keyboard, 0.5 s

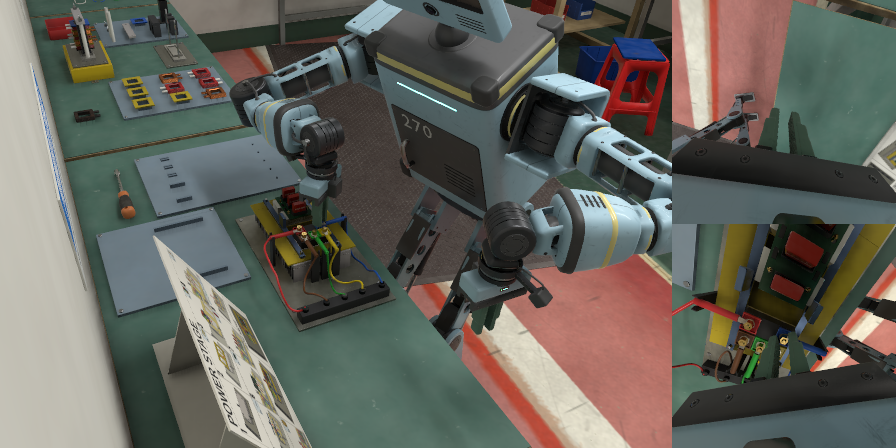R -9 815 1080, -1 100 -1, 44 1 90, 14. L 285 767 721, -1 100 0, -91 -1 -41, 15. Base. Camera 911, 2 61 79, 100 -3 0

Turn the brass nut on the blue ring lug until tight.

R> r30
